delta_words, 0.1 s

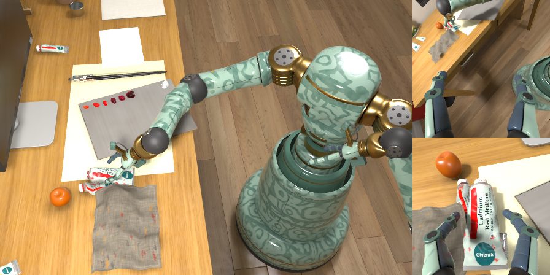R -220 934 615, -75 66 -10, -6 7 100, 54, tips 0 -33 97, 0 33 97. L 297 774 567, -72 64 27, 60 39 70, 83, tips 0 50 96, 0 -49 97. Camera 971, 3 79 62, 100 -4 0

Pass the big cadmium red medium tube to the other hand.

R left 3 down 12 near 1 open 1i500500500 L right 0 tipaway 0
